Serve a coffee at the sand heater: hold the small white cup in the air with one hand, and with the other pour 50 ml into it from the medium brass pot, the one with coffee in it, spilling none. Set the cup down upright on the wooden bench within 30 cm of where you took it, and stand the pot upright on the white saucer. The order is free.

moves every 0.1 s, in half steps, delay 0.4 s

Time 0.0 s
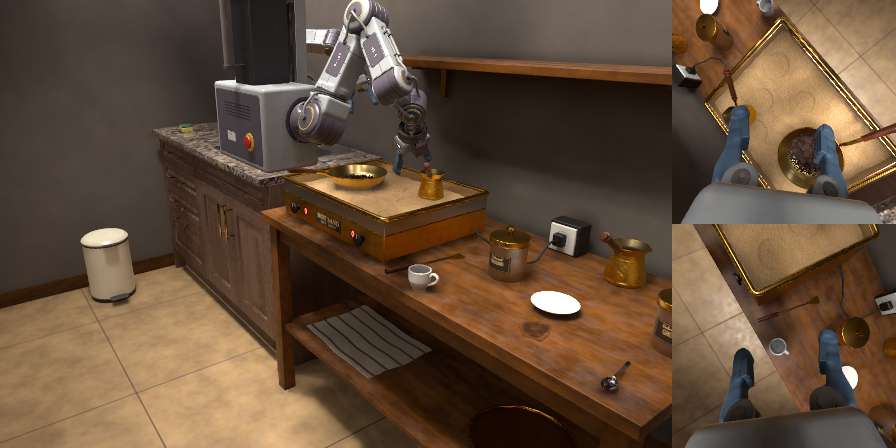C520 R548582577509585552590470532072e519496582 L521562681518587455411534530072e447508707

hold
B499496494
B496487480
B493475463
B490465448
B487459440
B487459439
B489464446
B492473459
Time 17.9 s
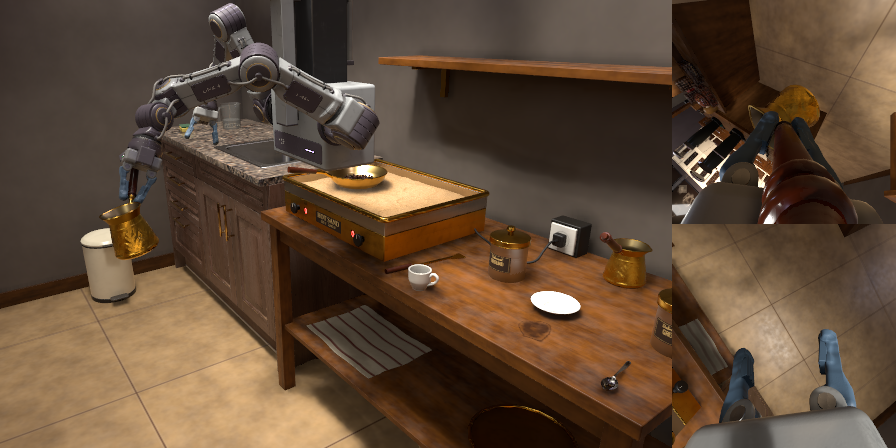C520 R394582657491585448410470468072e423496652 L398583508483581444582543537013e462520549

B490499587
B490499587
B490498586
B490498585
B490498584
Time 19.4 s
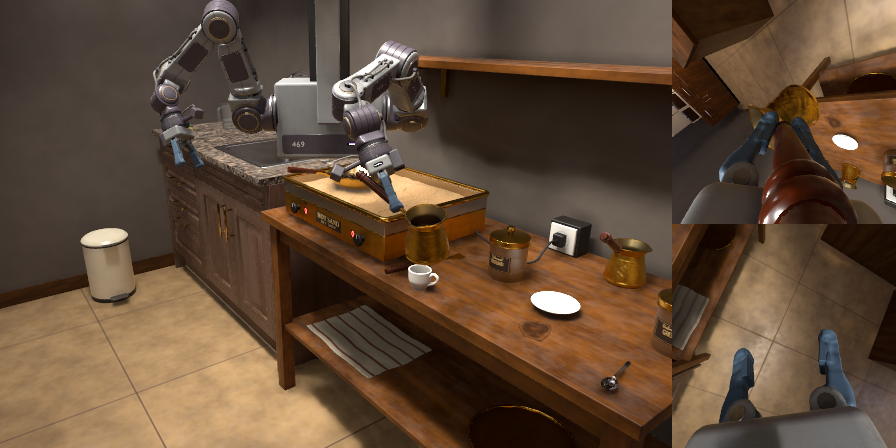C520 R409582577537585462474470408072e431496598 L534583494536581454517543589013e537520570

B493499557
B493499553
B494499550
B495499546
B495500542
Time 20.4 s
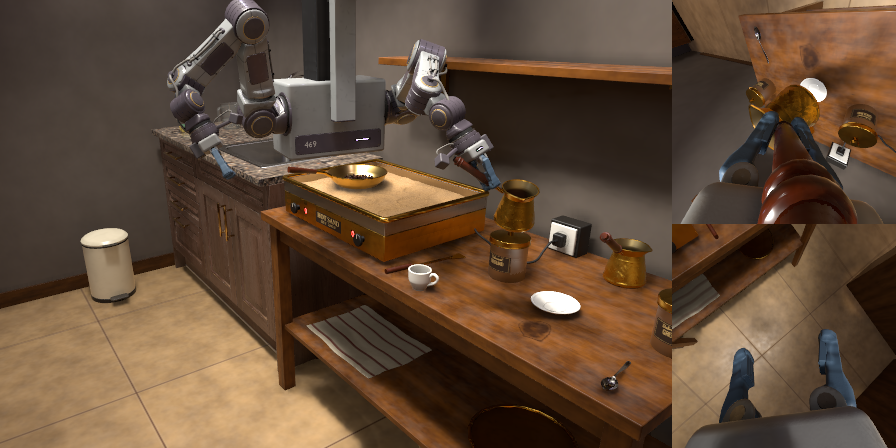C520 R439582553550585481515470406072e450496580 L587583530552581473478543587013e558520600

B498500515
B499500511
B500500506
hold
hold
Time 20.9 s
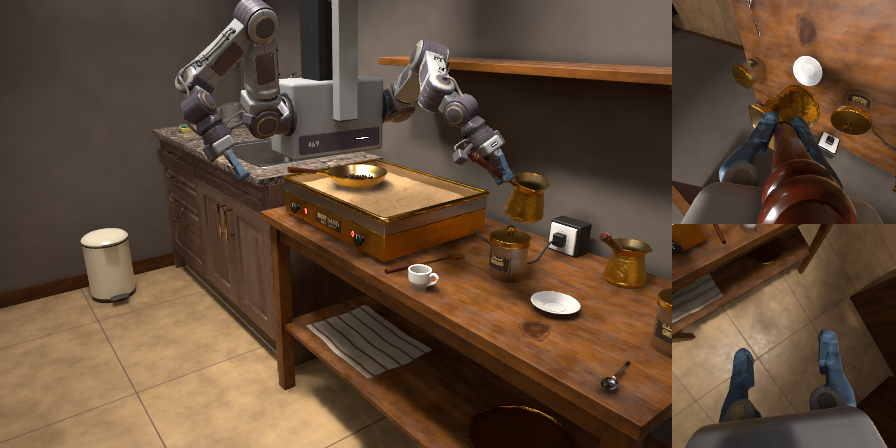C520 R448582549551585487525470408072e455496578 L597583542555581479469543585013e561520609

hold
hold
R506504500 L500500500501504498500
R513508497 L502502499501508498500
R526516495502500499500 L504506499500514500500
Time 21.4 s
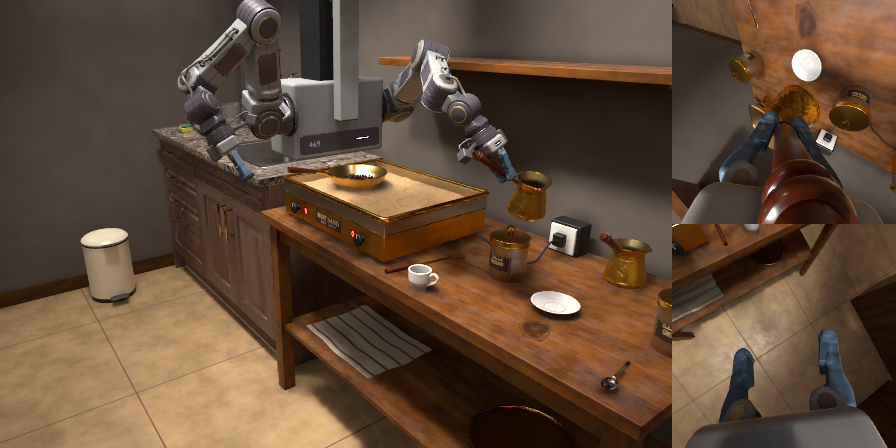C520 R450582548552585488527470408072e457496577 L599583545555581480467543584013e561520610

R539522492505500497500 L507508498500520500500
R554530492505498495500 L509514498500528500500
R567538491507498496500 L511518499501536498500
R575544491507498496500 L513520499501542498500
R581548491507500496500 L513522499500544500500
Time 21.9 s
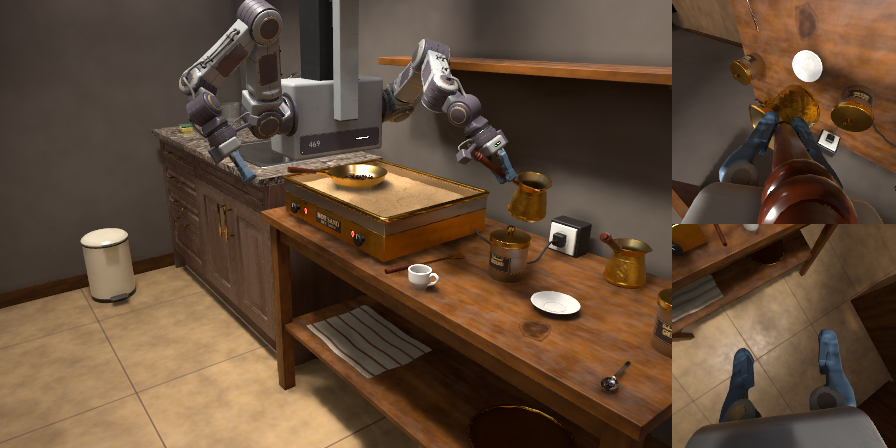C520 R451583548552585488527471408072e458496576 L599584545555581478470543585013e562519611

R583550493507500496500 L513522497500546500500
R585550494508500494500 L513522497500546500500
R584550495508500494500 L513522497501546498500
R585550498510500494500e546540469 L513524499501546498500
R584552502510498494500e549542472 L513524499501546498500
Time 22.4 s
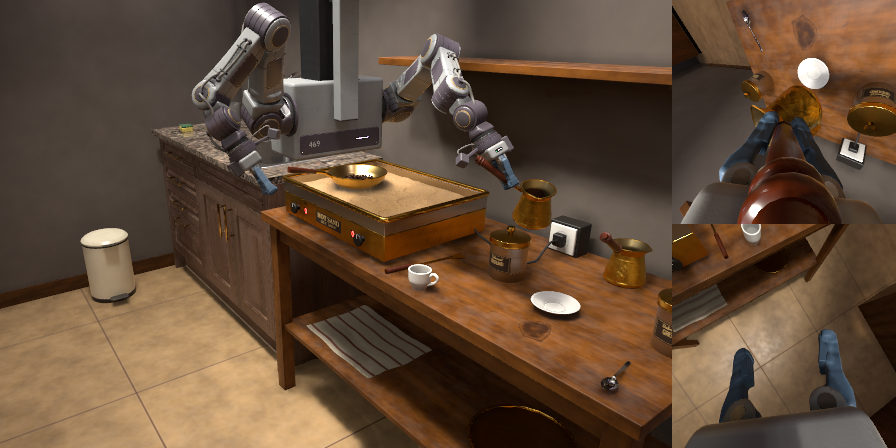C520 R464591546554584493527475407072e463500571 L602587544548581465492543590011e570517616

R586552504508498494500e550544474 L513524499500546500500
R585552506508498494500 L513524499500546500500
R585552508508500494500 L513522499500546500500
R582554511510500494500 L513522499501546498500
R581554513510500494500 L513522499499546498500
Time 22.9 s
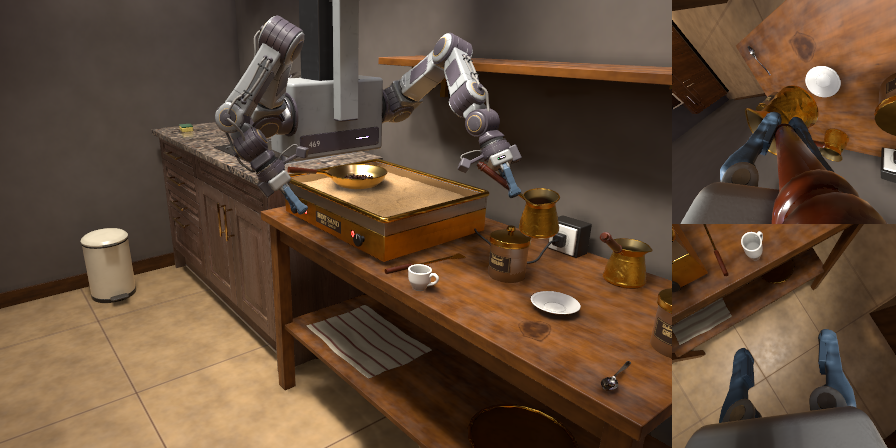C520 R481601545557582499527480406072e471508564 L604593544534581452521543588008e579517621

R582554518510498494500 L512524501499546498500
R582554520508498494500 L512524501500546500500
R581554524508498494500 L514522502500546500500
R580554525508500494500 L514524502500546500500
R578554527510500494500e529546493 L514524502499546498500
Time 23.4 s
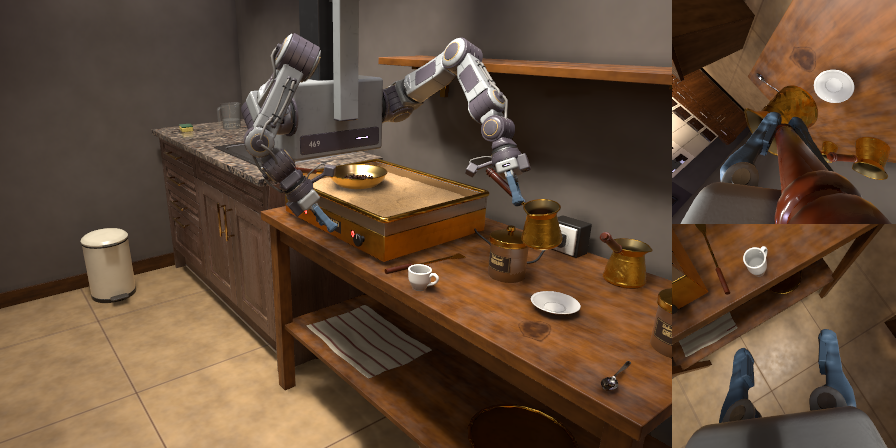C520 R498612547560580505527485405072e481517560 L607598543516581444549543576007e586521625

R577554529510500494500e526544495 L512524501499546498500
R576554533508498494500e526546497 L512524501498546499500
R576554535507498496500e519546493 L513524499498546499500
R575554538507498496500e515546491 L512522501498546499500
R572552540509500496500 L514522502498546499500
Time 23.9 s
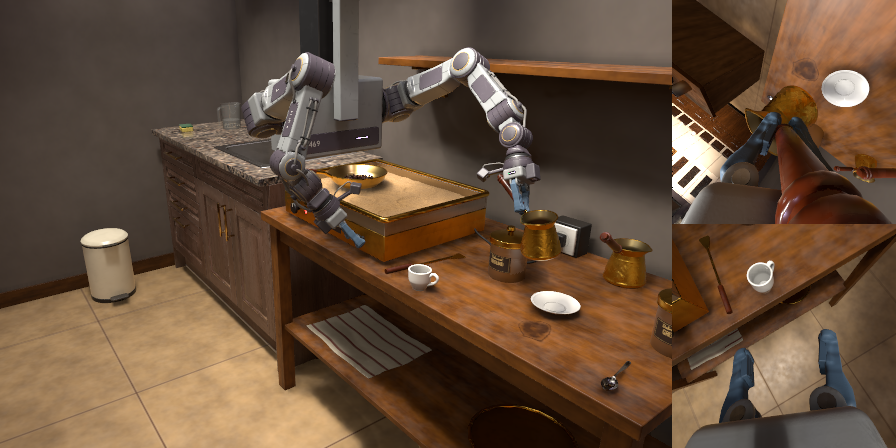C520 R514624552563577510528490404072e488527559 L609603544497581442570543556007e592527626

R570550541510500494500 L514522502498544499500
R566548540508500494500e512552493 L514522502498542499500
R558542538507498496500e506548491 L512520501499536498500
R548536531505500497500e507540496 L508518502499530498500
R535526524505500497500e508532500 L506512502498524499500
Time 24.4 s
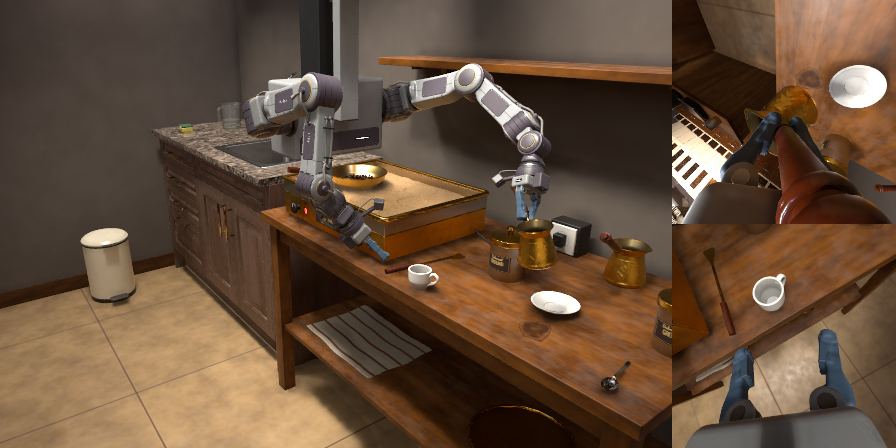C520 R529635559565574516529495404072e492536557 L611608544478581446585544530007e595538624

R524518517 L506508502498516499500
R514510508 L504504499
L502502499500504500500
R502502501
L502498499498500501500
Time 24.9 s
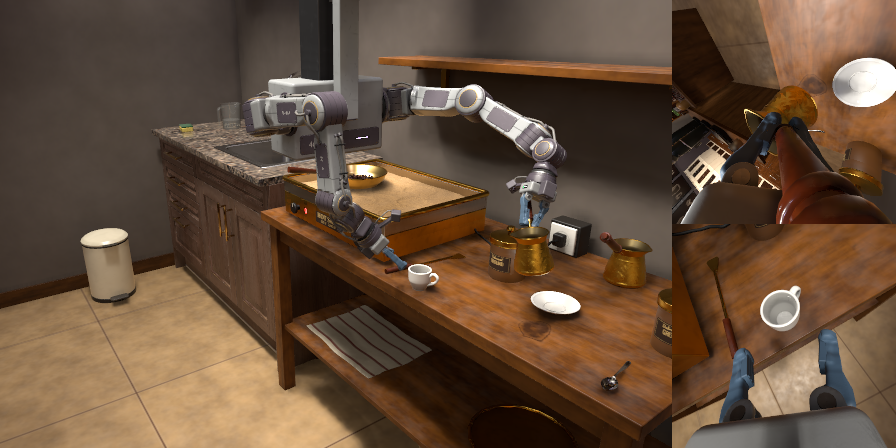C520 R540643566567571520529500404072e494545556 L613612544465581453590543508007e595551621

hold
hold
hold
R508506500
R520514501e497516495
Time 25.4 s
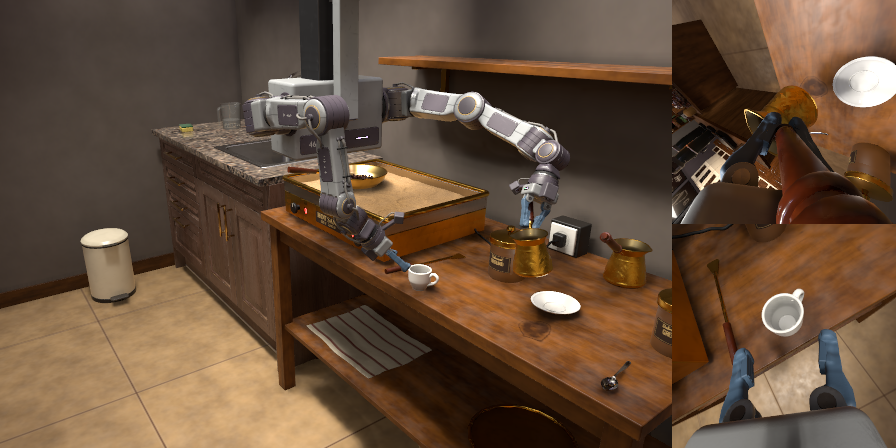C520 R542644567568571521529500404072e495547557 L613613544463581455590543504007e594555620

R534526503e499530496
R547538504e506542502
R554546508e509552505 Le502498501
R555550512e503560503
R548546513498500499500e503558505
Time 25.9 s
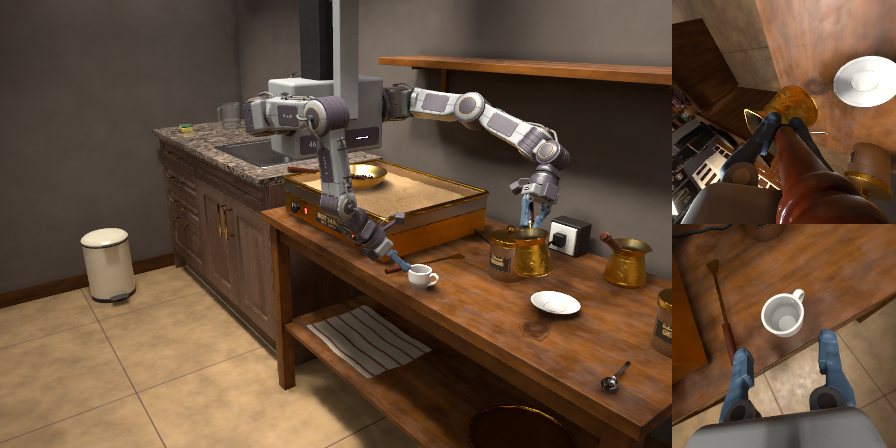C520 R543645567568571521529500404072e495548557 L614613544463581454590544504007e595555620

R539540510 L500498500
R527528507
R517518505
R510510503
hold
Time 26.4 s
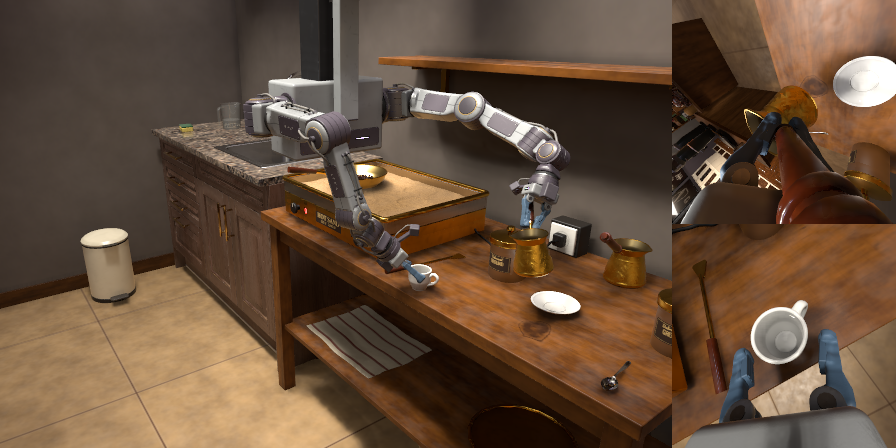C520 R553654569568571521529500404072e496559557 L614613544463581454590544504007e595555620

hold
R500500500500500500460
R500500500500500500460
R500500500500500500460
hold
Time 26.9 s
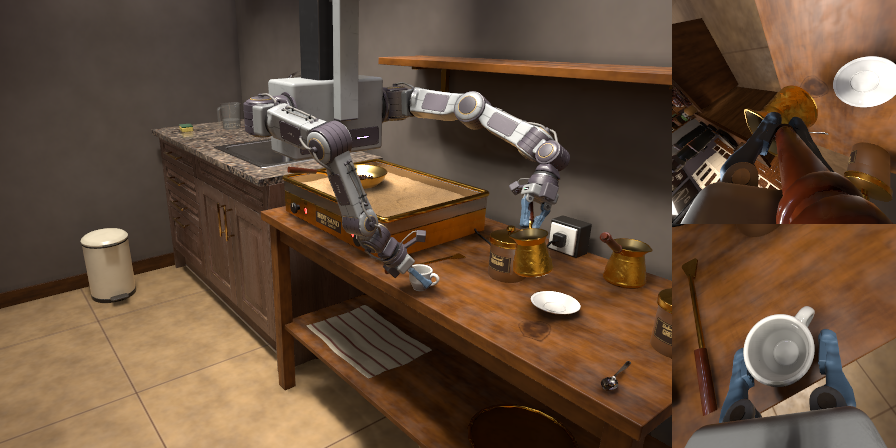C520 R557658570568571521529500404072e497563558 L614613544463581454590544504007e595555620

R501500498500500500460
R501500498500500500490
R501500498500500500490
R501500498500500500490
hold
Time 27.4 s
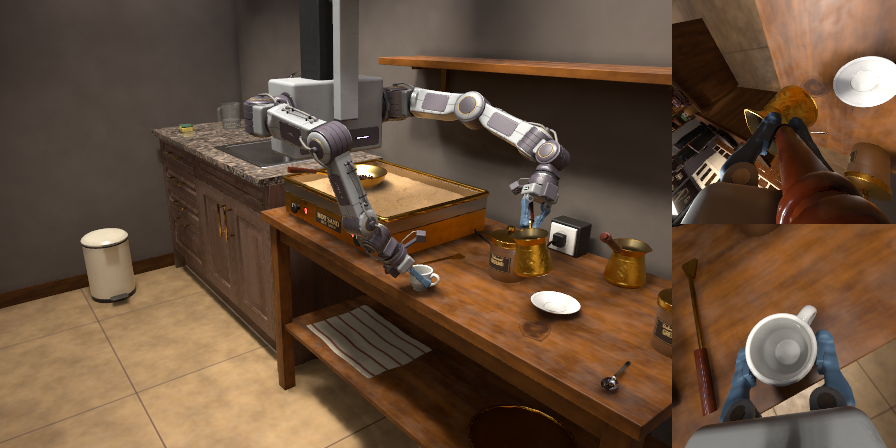C520 R557658570568571521529500404065e497563558 L614613544463581454590544504007e595555620

hold
hold
hold
R502494501
R502488501
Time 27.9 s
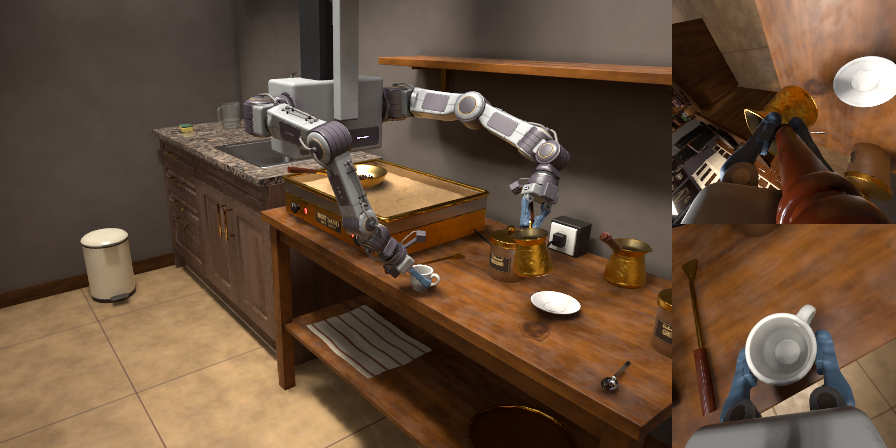C520 R557658570568570521529500404063e497564558 L614613544463581454590544504007e595555620

R502476501
R500466500
R503454495500502500500
R508446492499504502500
R519444482499510502500
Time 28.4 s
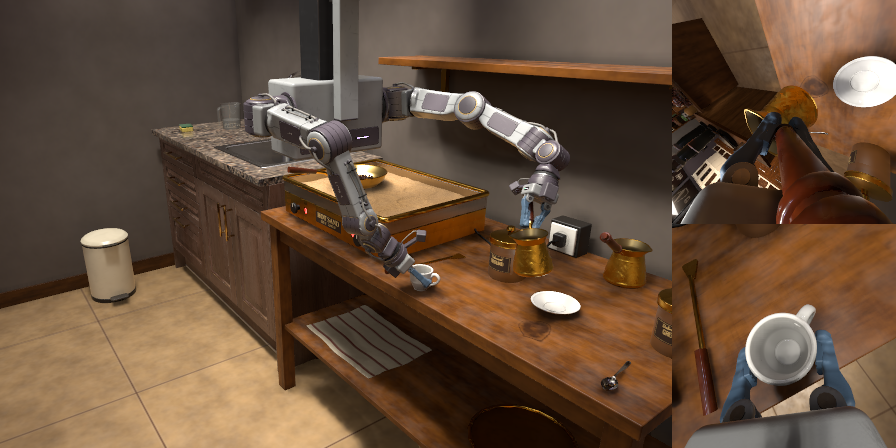C520 R557657570568571521529500404063e497563558 L614613544463581454590544504007e595555620

R528448472500516500500
R539454461500522500500
R551460449500528500500
R560466437500534500500 L498498499499502498500
R566470431500540500500 L496500499498502493500
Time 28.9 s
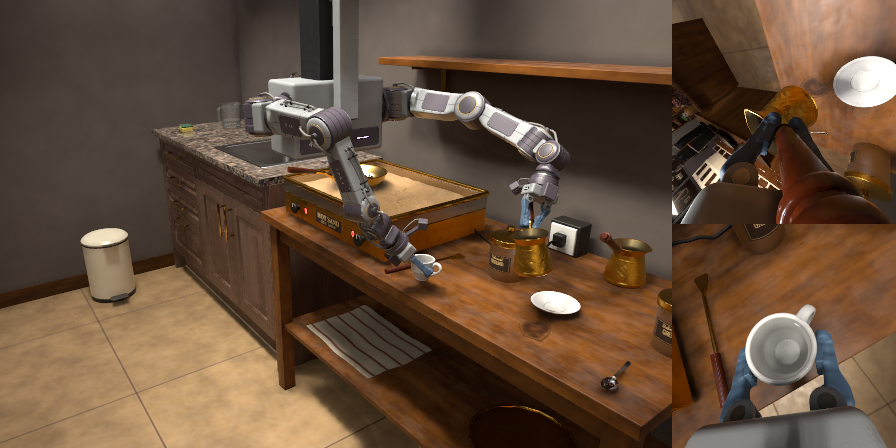C520 R558649569568571519527500404063e497554558 L614613544463581454590544504007e595555620

R569472427500542500500e505508505 L490502499495504488500
R571472426498542499500 L485504500494504484500
R567474429498540499500e509526506 L481504503491506479500
R561478433498538499500e510530509 L478504506490506475500
R550482445500532500500e506532508 L475504510487504470500
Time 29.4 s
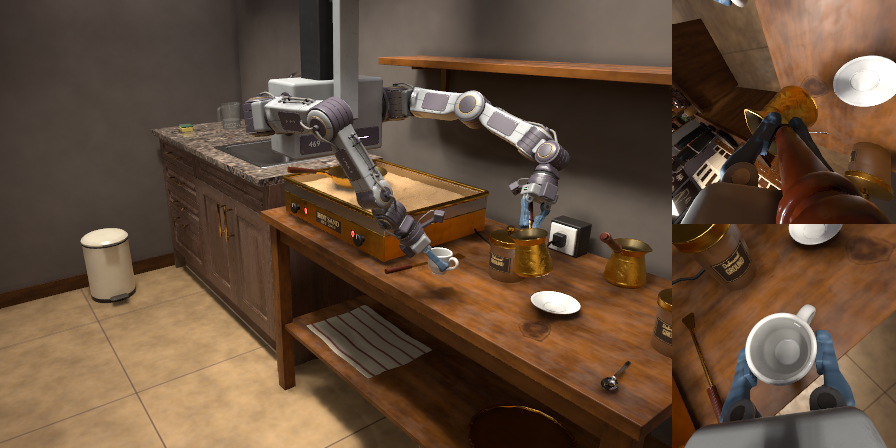C520 R568641559570571506508500400063e497550558 L613613544464581454591542504007e595554620

R539486455500526500500e506532508 L472506511486502467500
R527490468500518500500e506524508 L472506513486502465500
R518494480498512499500e506516508 L472506513486502465500
R509498490e503508505 L474506514486502465500
Re503500505 L474508514486500467500
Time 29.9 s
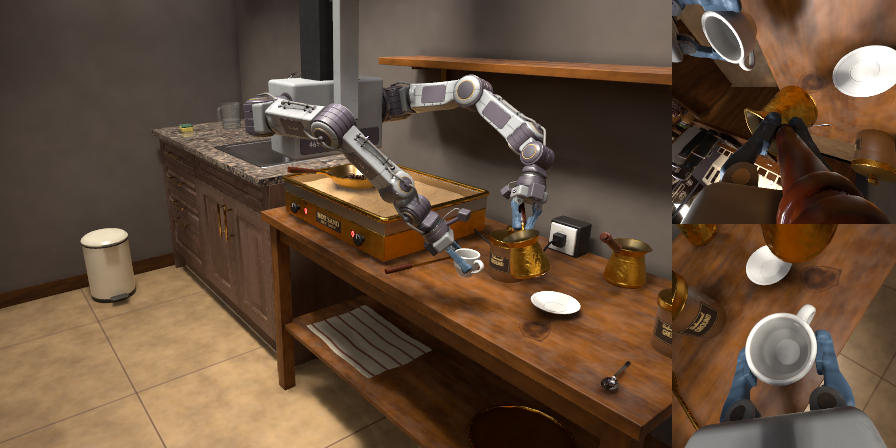C520 R581636545569571487481500402063e499555560 L609614545475583450596528499007e593542620

L476506512487500472500
R501498498 L481506509490502477500
L488502507493502481500
L490502506
L493500502498500493500
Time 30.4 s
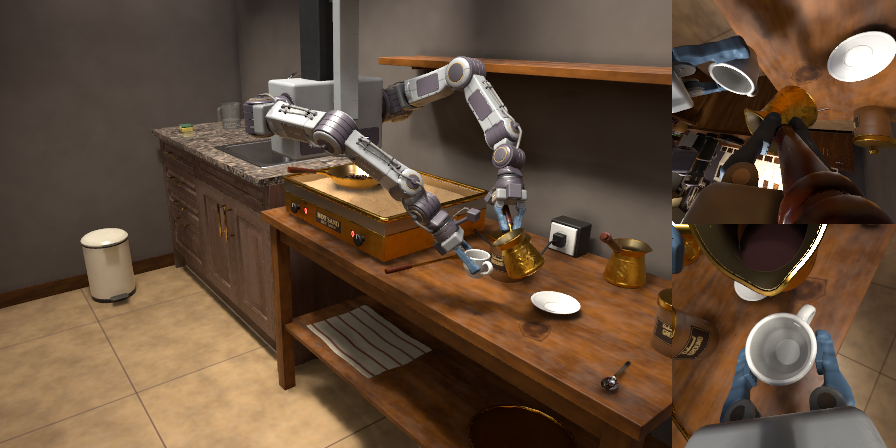C520 R585635541567571481473500404063e500558561 L603616547495581442600504497007e587530619

hold
hold
hold
L502498501496500499500
hold
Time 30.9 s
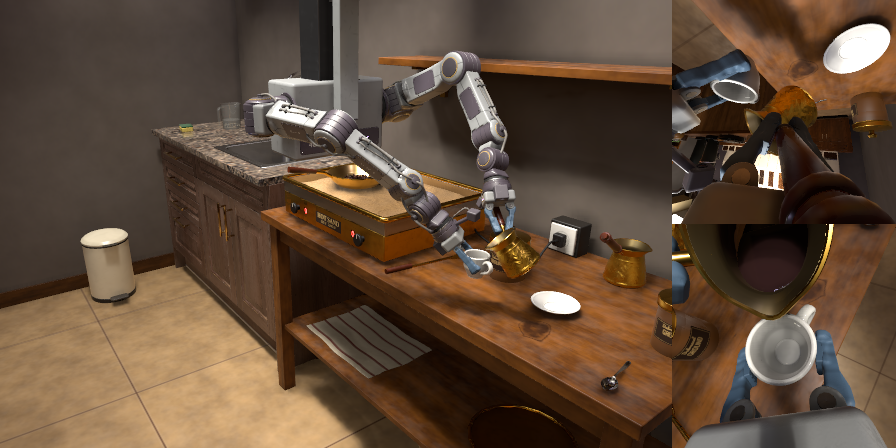C520 R585635541567571480473499404063e501558562 L600617549504579438600491496007e583527618

hold
hold
hold
hold
L501498498
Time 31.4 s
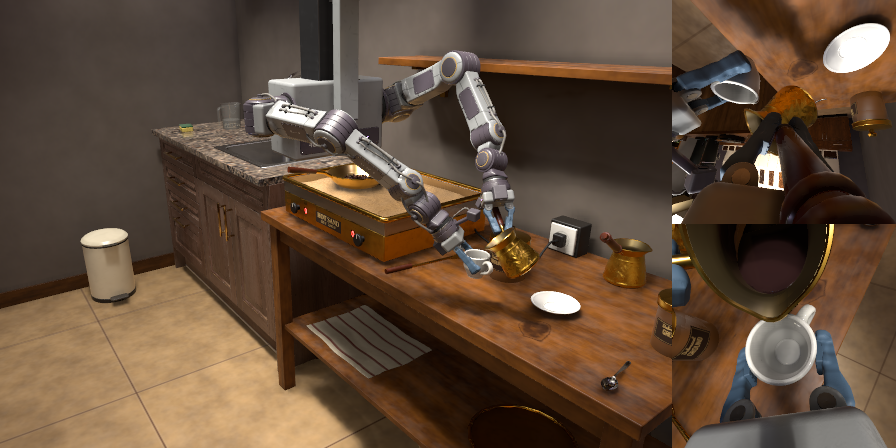C520 R585635541567571480473499404063e501558562 L600617549505578438599491496007e583526618

L499496498
hold
hold
L501498498
hold
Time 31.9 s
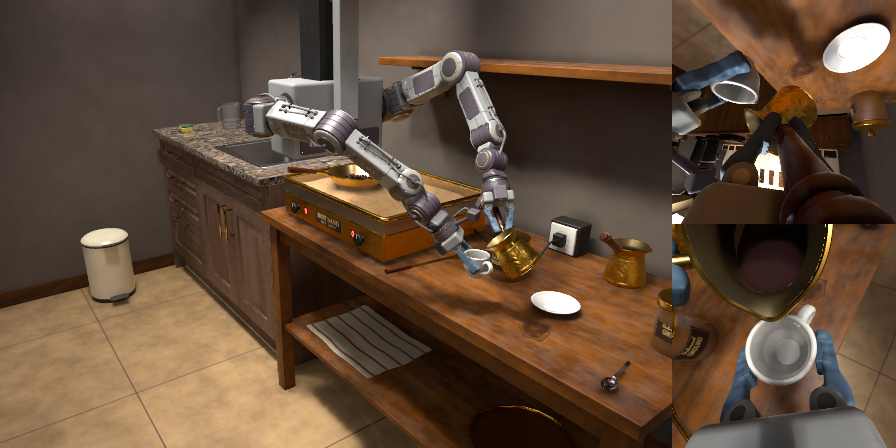C520 R585635541567571480473499404063e501558562 L600617549505578438599490496007e583527618

hold
hold
L495500503496498491500
L490504508491496481500e473492485
R500498500 L483508510486496474500e464490480
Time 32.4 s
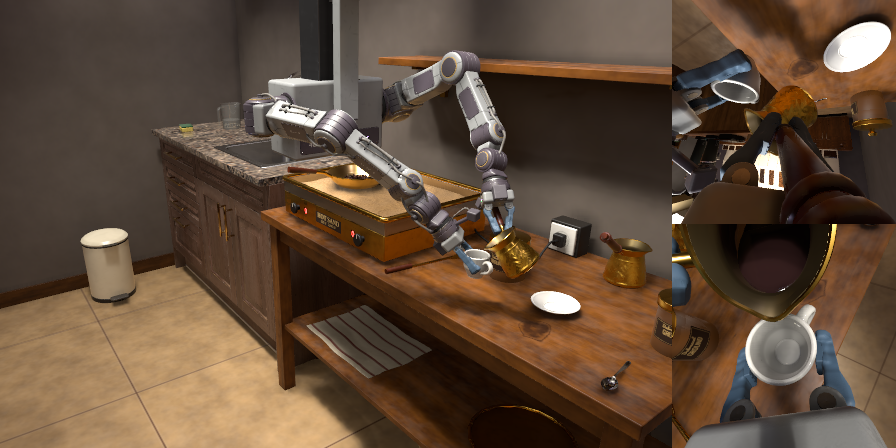C520 R585635541567571480473499404063e501558562 L600617549505578438599490496007e583527618

L478510511485498469500e462496478
R500496500 L483506510486500467500
L486500507486502465500
R501496498 L488498505486502467500
L491498504485500469500
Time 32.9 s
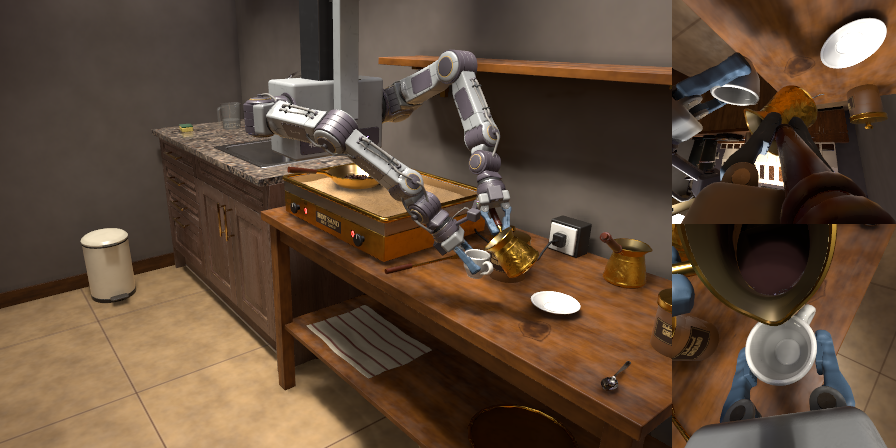C520 R585635541567571480473499404063e501558562 L599618549512575435598482499007e580526616

L491498504487500472500
R500496500 L493498502490500475500
L493498502491500479500
L496496501493500481500
L496496501493500486500
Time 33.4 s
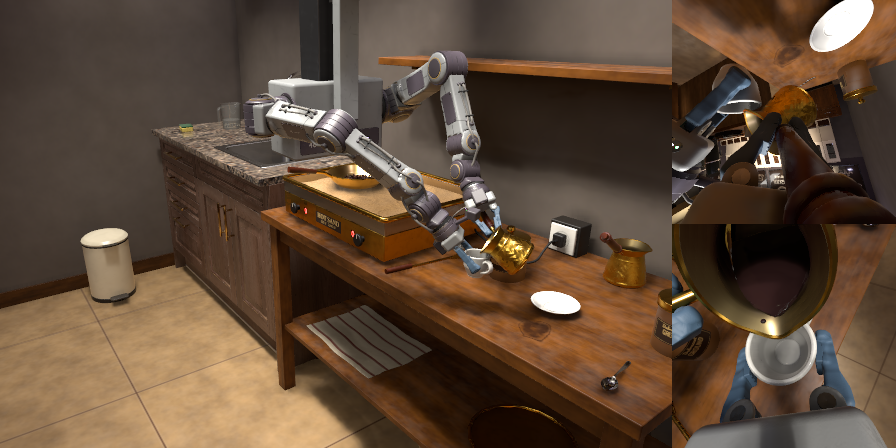C520 R585634541567571480473499404063e500558561 L596619551528564428592461501007e573526612

R502498501 L498496501494500490500
hold
hold
R501498498 L501498498499500498500
hold
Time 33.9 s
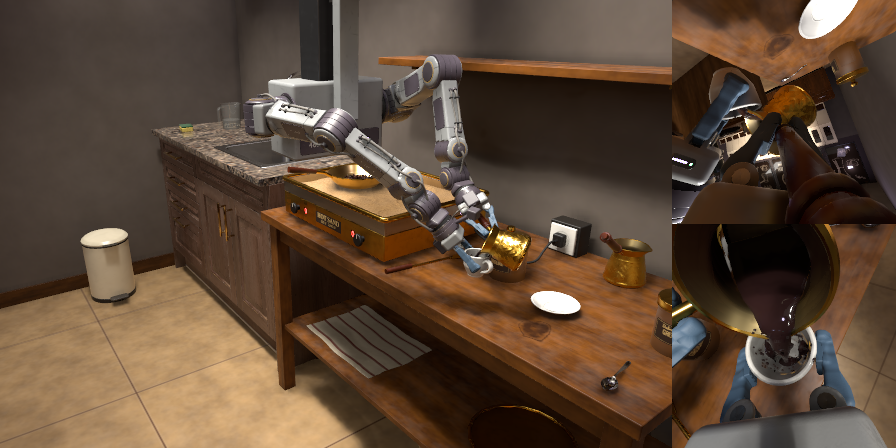C520 R585634541567571480473499404063e500557561 L595619551537555425585448504007e569528609

hold
L500498500
hold
hold
hold
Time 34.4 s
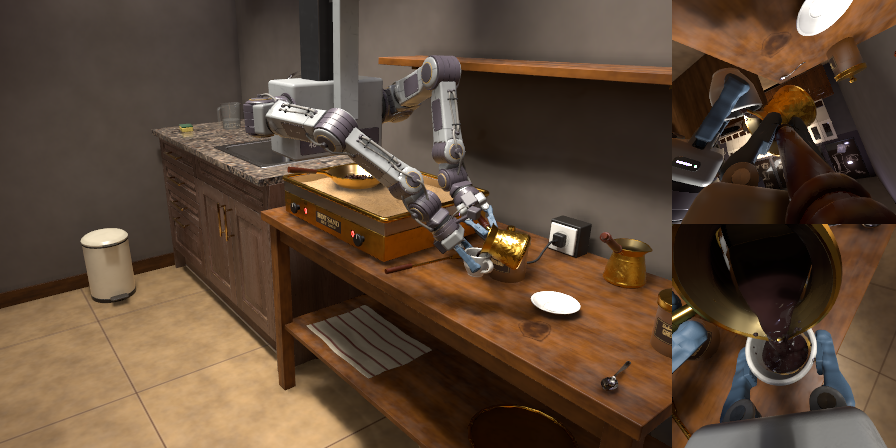C520 R585634541567571480473499404063e500557561 L594618551539553424584445505007e568529608

hold
L500498500497500497500
L500498500495500495500
L498500499496500493500
hold
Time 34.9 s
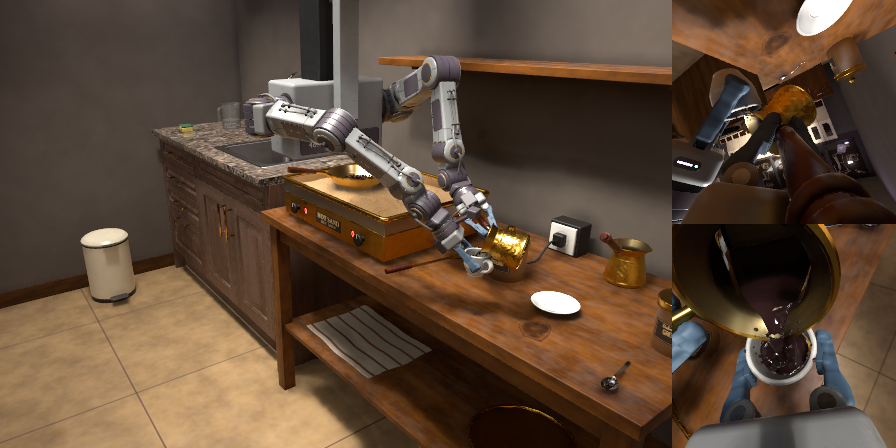C520 R585634541567571480473499404063e500557561 L594618551539553424584445505007e568529608

L498498499497500495500
L500498500
L504498501502500507500
L507498498507500519500
L512498495513500530500
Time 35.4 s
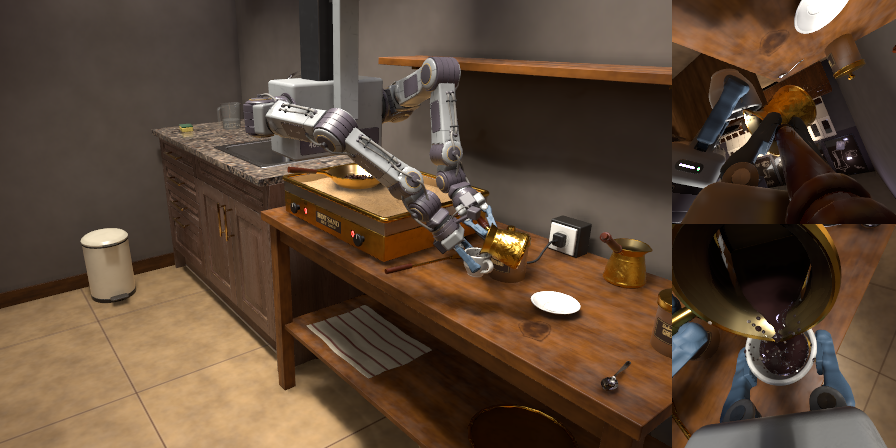C520 R585634541567571480473499404063e500557561 L594618551540550424582443506007e568529608

L512496493514500539500
L512496495515500543500
L512492495517500544500
L519490493517500544500
L523486490517500546500
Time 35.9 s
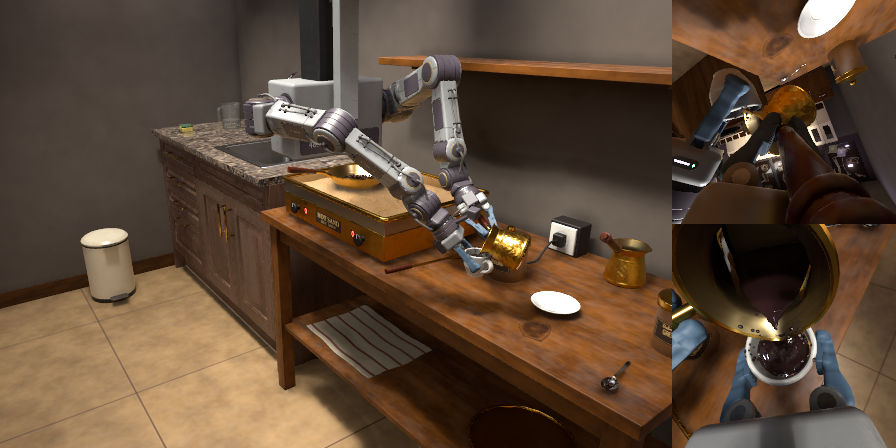C520 R585634541568571480473499404063e500557561 L595619551536556426586449504007e569528609

L528482487515500545500
L533480486515500543500
L535480486516500541500
L535480486514500539500
L530484489512500532500
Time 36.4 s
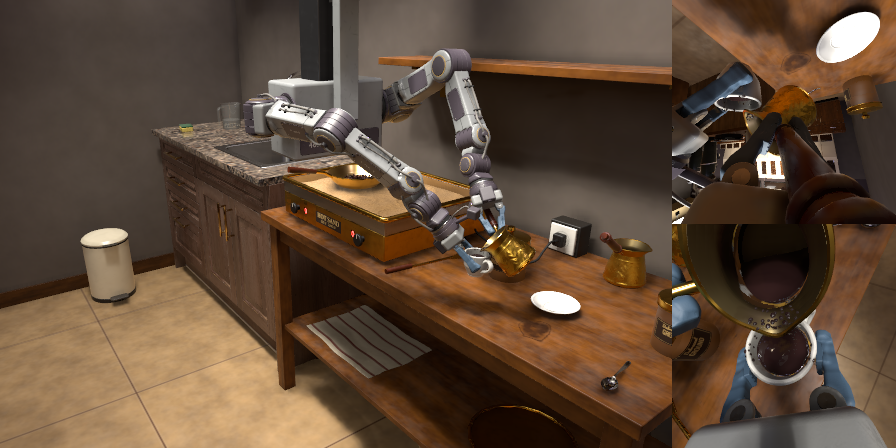C520 R585634541568571480473499404063e500557561 L598618550516574435598478499007e577525615

L523488492508500525500
L514492495504500516500
hold
hold
hold
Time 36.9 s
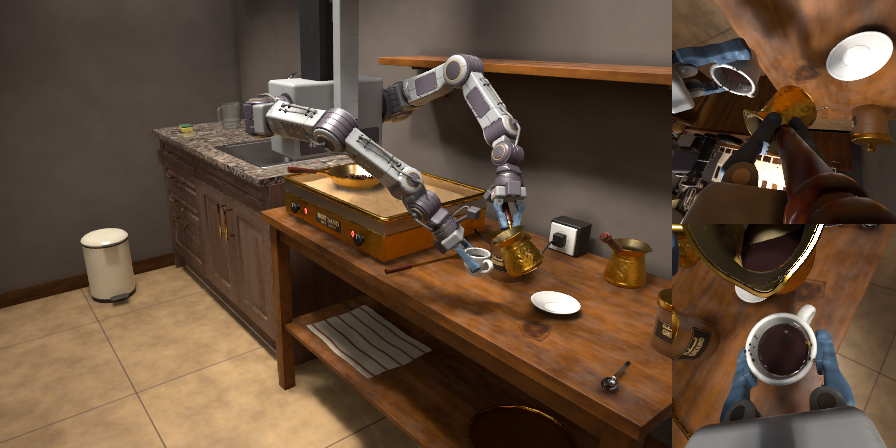C520 R585634541568571480473499404063e500557561 L604614547492583444600508498007e586529619

hold
hold
hold
L504498499501500502500
L509498498503500505500
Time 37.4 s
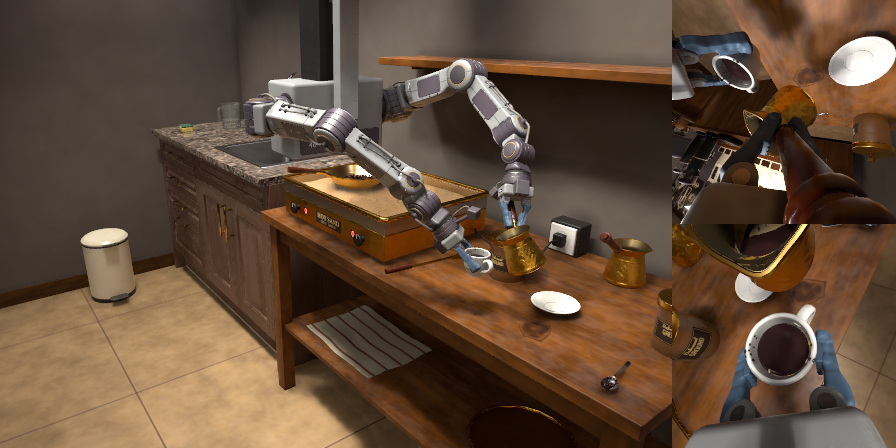C520 R585634541567571480473499404063e500557561 L606614547487583446599515498007e589532620

R499500502 L514500493505502512500
R497500503 L519500491508504517500
R492502508500498500500 L526500488511502522500
R486504513502496499500 L532500490510498523500
R480508522502492499500 L533504492510492523500
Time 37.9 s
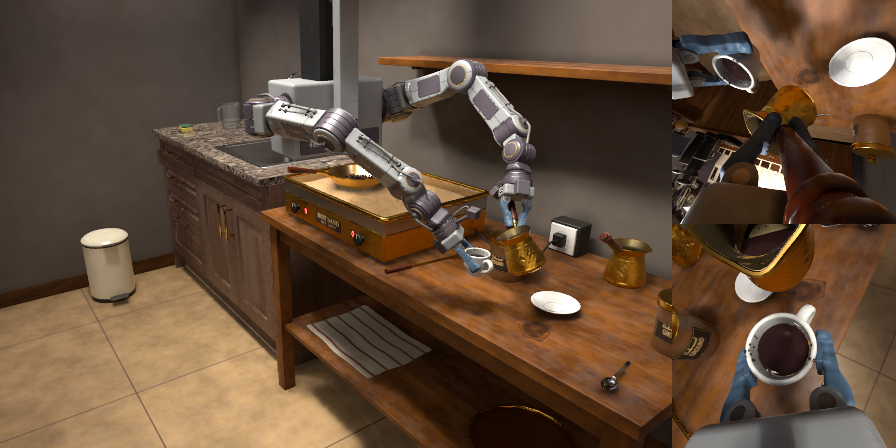C520 R585634541567571480473499404063e500557561 L606613546486584447599516498007e589532620

R476510527500490500500 L534506497507486520500
R471512532500490500500 L529508501505476514500
R468512535500488500500 L526510505502468509500
R465514536500488500500 L521510506501464504500
R464514536500488500500 L521510508499460502500
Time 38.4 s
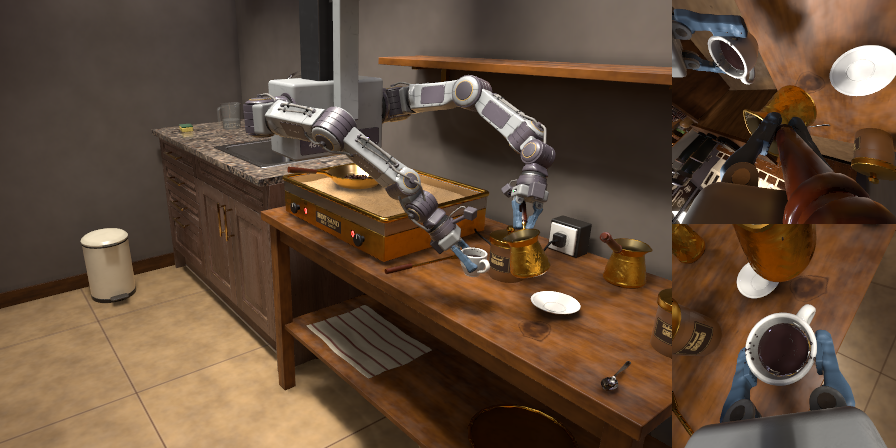C520 R583634543568571482474500403063e499556560 L611614545473584454595530499007e593545620

R464514536500488500500 L518510509499460502500
R464514536502488501500 L520510511500458500500
R465516538502488501500 L520512511500458500500
R465516538500488500500 L518512511500458500500
R465514538501488498500 L518512511498458499500
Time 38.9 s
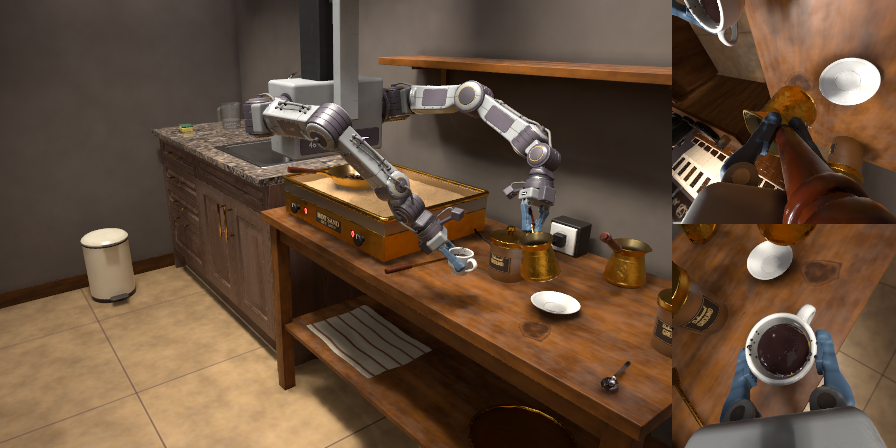C520 R576637550569571487482500402063e496553557 L616616545478584450591536520007e595546621

R464514536500488500500 L518512511498458499500
R464514536502488501500 L518510511498458499500
R465514536500488500500 L518510511499458502500
R465514536500488500500e497500497 L518512511499458502500
R465514536501488498500e497500497 L518514511499458502500
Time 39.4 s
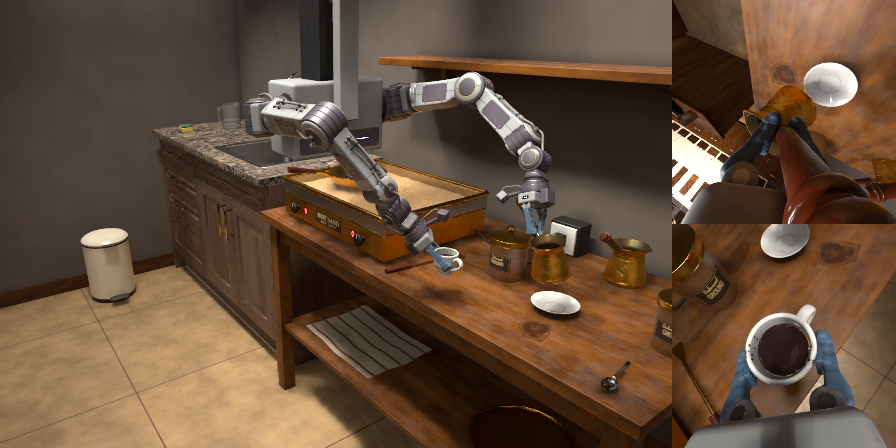C520 R569640558570571493490500400063e494552555 L620619547493584446581536546007e595541622

R468514533500488500500 L516518508498462501500
R471512530500490500500 L514522508497468503500
R477510523502492501500 L511524507495474505500
R483506518500494500500 L509524506494480507500
R489504511 L505520503494488507500
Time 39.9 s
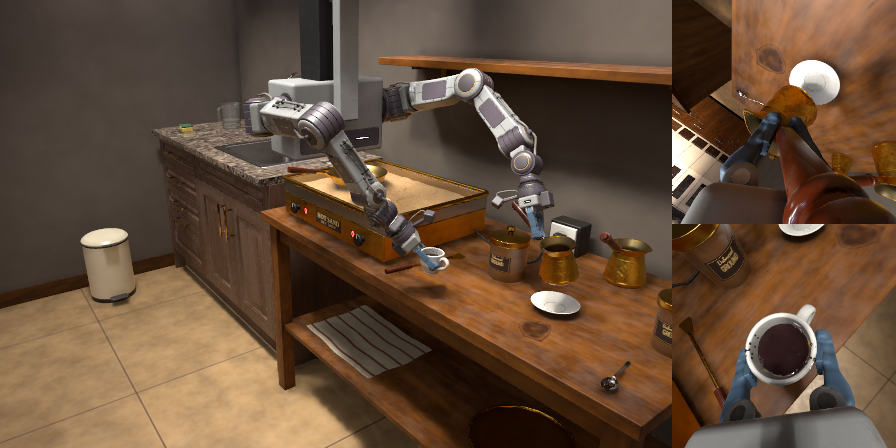C520 R562643565571571499499500400063e492552554 L623622550509584446563537568007e594539623

R494502507500498500500 L504516501495492505500
L502512501497496503500
hold
hold
hold
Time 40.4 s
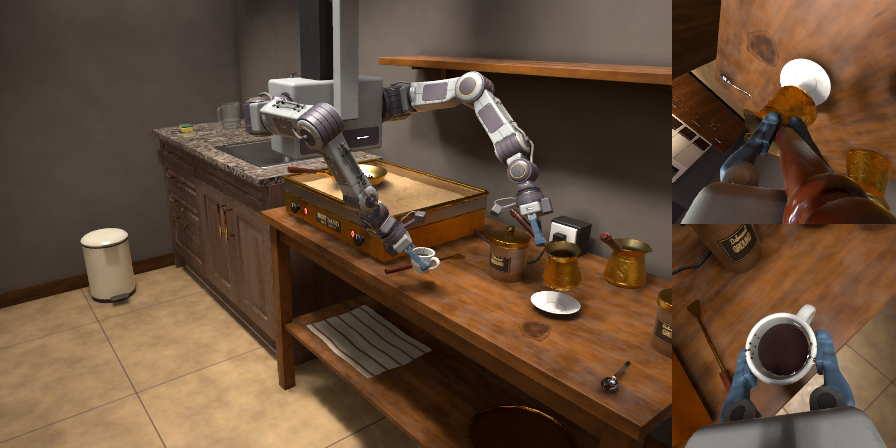C520 R557645570571571503504500400063e492553553 L625627551515583446549541577007e595542623

hold
hold
hold
hold
R501506498 L500504500498500501500
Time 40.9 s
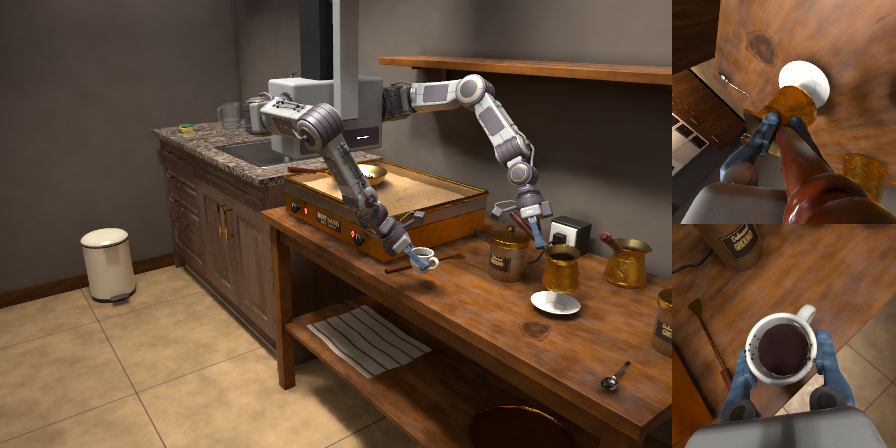C520 R557645570571571504504501400063e492553553 L626628551515583446547543577007e596543623

R501514498 L501512498495500505500
R500528500 L501526498489500511500
R502538501 L499536498485498517500
R500546500 L500544500485498517500
R501546498498498499500 L500546500486498513500
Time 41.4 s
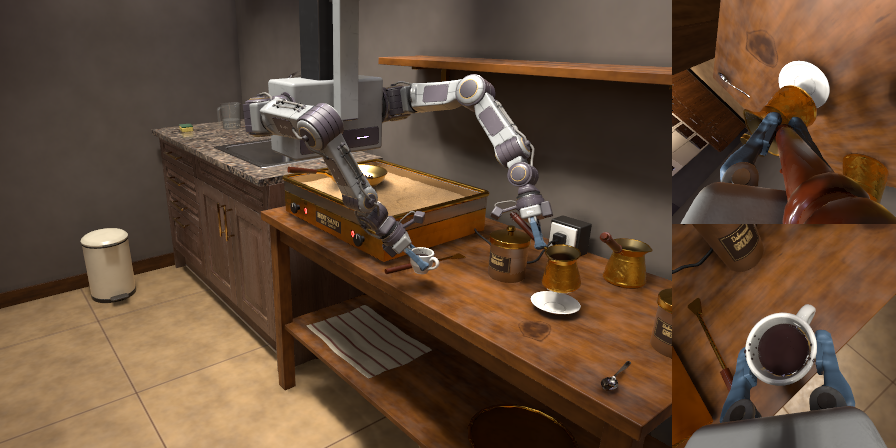C520 R557646570571571504504501400063e492553553 L625629551515583445547543577007e596544623

R501540498 L500542500
R501532498 L500536500
R501522498 L500526500
R500514500 L500516500
L501508498
